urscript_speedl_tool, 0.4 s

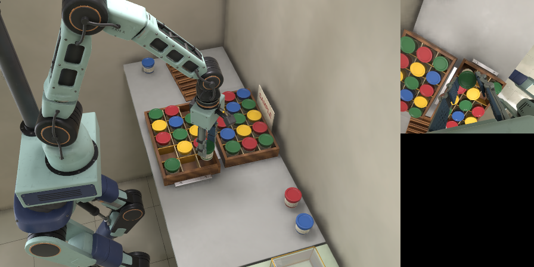R 20 1016 848, 0 100 1, -48 0 -88, 48. Base. Camera 1130, 0 75 66, 100 0 0

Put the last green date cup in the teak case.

speedl(in_tool([0.000, 0.001, 0.099, 0.00, 0.00, 0.00]), a=5)
rq_move(175)
set_base([0.000, 0.000, 0.000])
